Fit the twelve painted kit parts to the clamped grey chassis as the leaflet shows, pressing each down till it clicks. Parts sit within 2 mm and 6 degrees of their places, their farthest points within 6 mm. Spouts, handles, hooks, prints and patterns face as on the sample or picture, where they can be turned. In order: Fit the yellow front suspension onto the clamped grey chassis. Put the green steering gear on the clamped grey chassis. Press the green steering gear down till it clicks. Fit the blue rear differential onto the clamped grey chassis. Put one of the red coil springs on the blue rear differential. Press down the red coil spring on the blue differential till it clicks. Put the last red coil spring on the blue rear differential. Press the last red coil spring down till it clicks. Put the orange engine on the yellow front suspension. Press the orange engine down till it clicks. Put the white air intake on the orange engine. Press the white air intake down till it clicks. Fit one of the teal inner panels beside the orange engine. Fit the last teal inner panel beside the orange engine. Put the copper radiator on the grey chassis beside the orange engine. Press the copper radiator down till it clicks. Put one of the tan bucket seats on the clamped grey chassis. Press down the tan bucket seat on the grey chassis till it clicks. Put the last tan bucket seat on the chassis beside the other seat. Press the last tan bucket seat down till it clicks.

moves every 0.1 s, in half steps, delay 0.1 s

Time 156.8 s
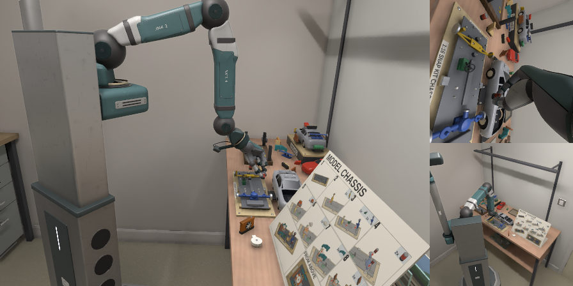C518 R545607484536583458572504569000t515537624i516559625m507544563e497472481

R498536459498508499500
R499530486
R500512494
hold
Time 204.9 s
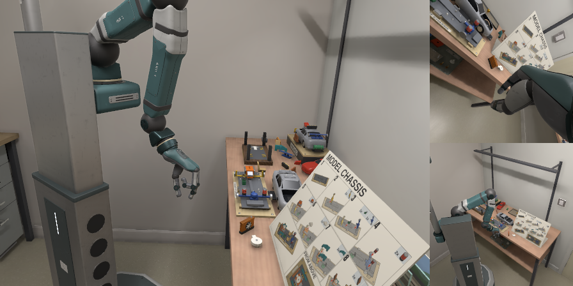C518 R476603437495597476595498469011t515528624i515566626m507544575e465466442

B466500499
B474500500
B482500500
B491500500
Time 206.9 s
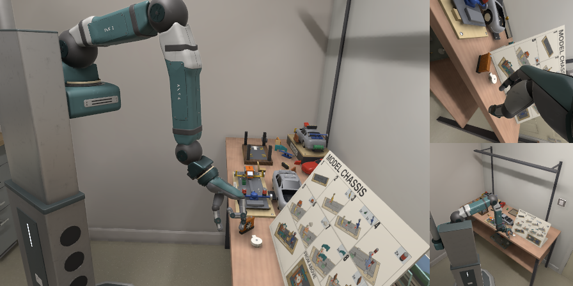C518 R520616419508588453599500515027t515518625i515576626m507544575e471483444

R553532509493488499500
R528520508496494499500
R509506505498498499500
R500500503
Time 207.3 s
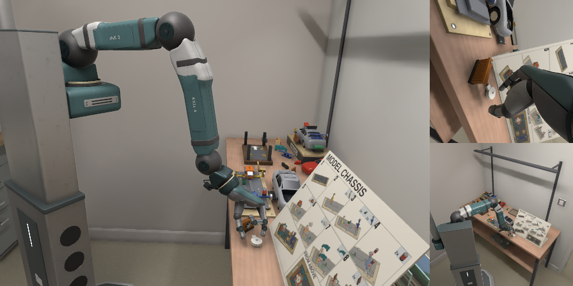C518 R530621420512585449597500523027t515518625i515576626m507544575e473489446

hold
hold
hold
hold
R509510502
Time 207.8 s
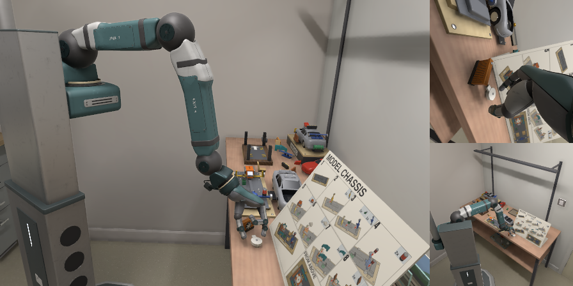C518 R530621420512585449597500523027t515518625i515576626m507544575e473489446

R515520505502500501500
R510526504
R504524501500500500500
R502514501
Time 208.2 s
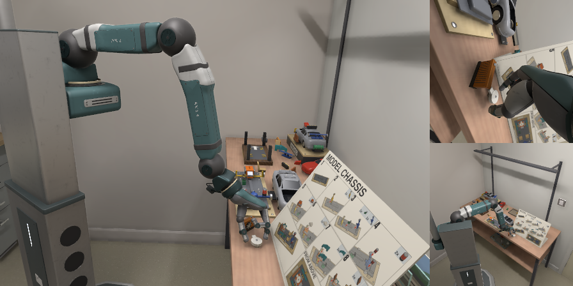C518 R532625421511586450597500523027t515518625i515576626m507544575e474493446

hold
hold
hold
Rt500506500i500494500
hold
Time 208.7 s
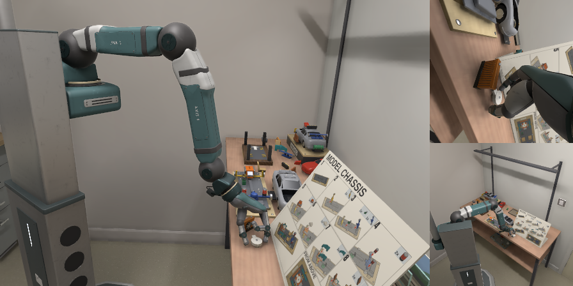C518 R532626421512586450597500523027t515518625i515575626m507544575e474495446

Rt500506500i500494500
Rt500505500i500494500
Rt500505500i500494500
Rt500503499i500496499
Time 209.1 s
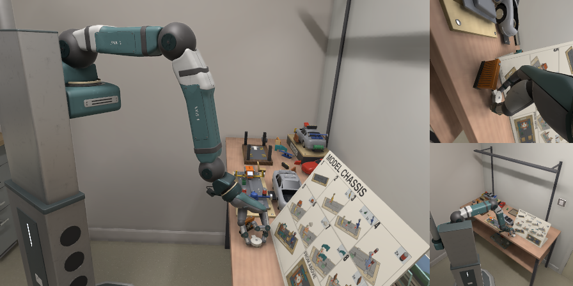C518 R532626421512586450597500523017t515524625i515569626m507544575e474495446

Rt501509497i501490497m500500497
Rt501516495i502484495
Rt502519495i503483495m500500497
Ri503482495m500500497
Rm500500497
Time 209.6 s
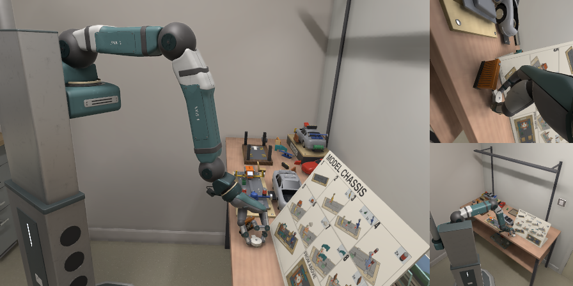C518 R532626421512586450597500523015t515526624i515567625m507544572e474495446

Rm500500497
Rm500500497
R500492500
R500476500m500500497
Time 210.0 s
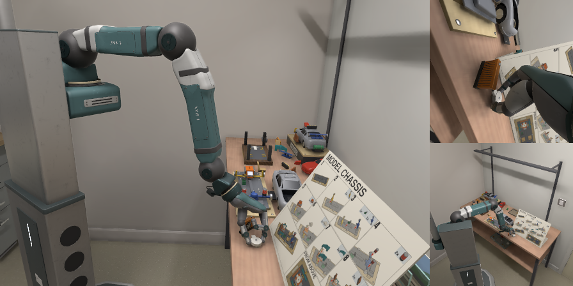C518 R532626421512586450597500523014t515526624i516566625m507544568e474495446

R500454500
R498434499m500500497
R498412499
R498396499
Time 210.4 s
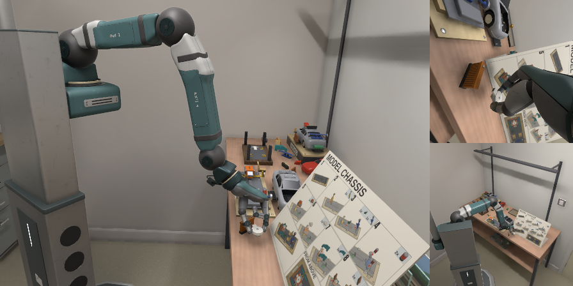C518 R532612421512586450597500523014t515526624i516566625m507544564e472481447

R500398500m500501499
R500418500
R500448500
R500478497
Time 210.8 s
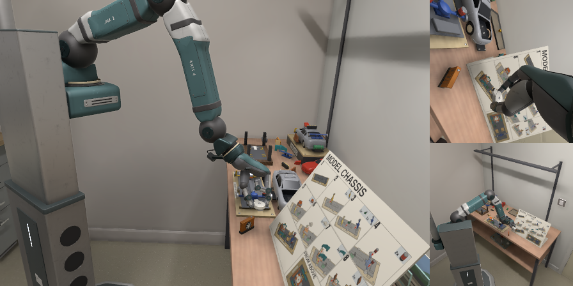C518 R532595421512586450597500523015t515526624i516566625m507545563e467466449

hold
hold
hold
B502500500
B508500500
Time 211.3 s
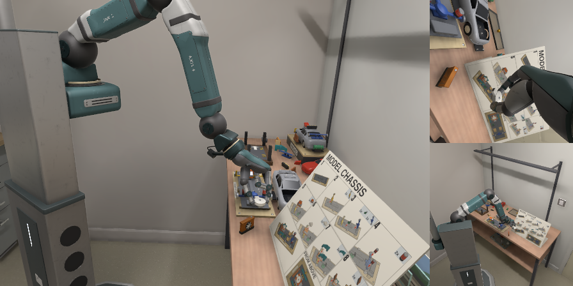C518 R532594421512586450597500523015t515526624i516566625m507545563e467466449

B516500500
R502500504 B525500500
B533500500
B540500500
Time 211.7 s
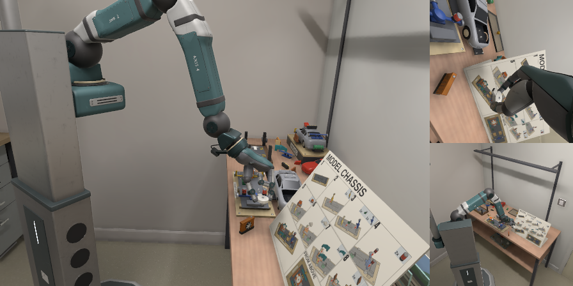C518 R537594427512586450597500523015t515526624i516566625m507545563e473465457

B547500501
B554500501
B559500500
B563500500
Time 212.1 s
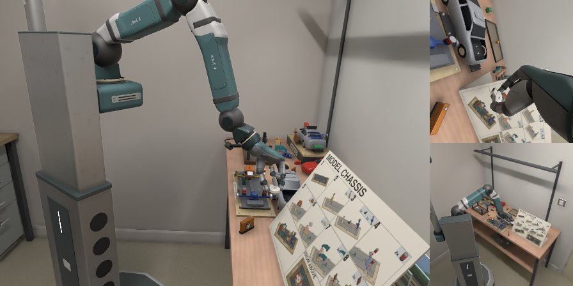C518 R549594444512586450597500523015t515526624i516566625m507545563e486465475

B567500500
B570500500
B571500500
B571500500
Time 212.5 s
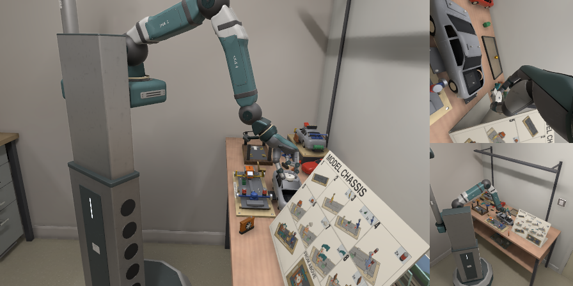C518 R567594467512586450597500523015t515526624i516566625m507545563e504465499

B571500500
B569500500
B566500500
B562500500
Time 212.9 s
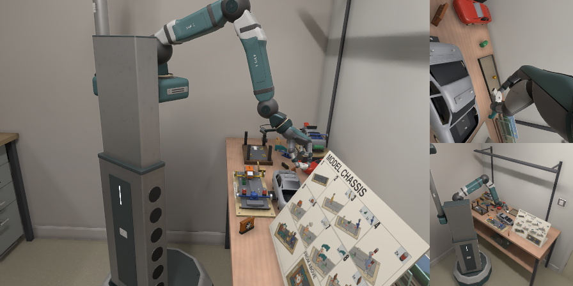C518 R585594492512586450597500523015t515526624i516566625m507545563e522465523

B558500500
B553500500
R500500500 B546500500
B539500500
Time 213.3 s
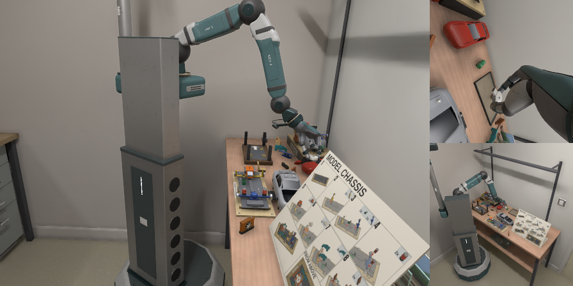C518 R599594511512586450597500523015t515526624i516566625m507545563e535465541

B531500500
B523500500
B515500500
hold
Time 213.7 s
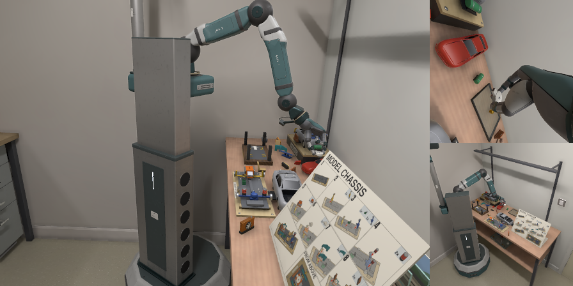C518 R606594521512586450597500523015t515526624i516566625m507545563e541465549

hold
hold
hold
hold
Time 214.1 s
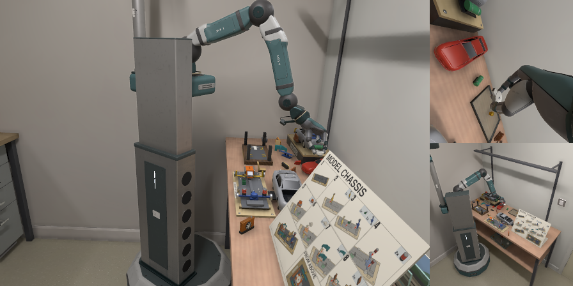C518 R607594521512586450597500523015t515526624i516566625m507545563e542465550

hold
hold
R477502496500502500500
R451504492500506500500
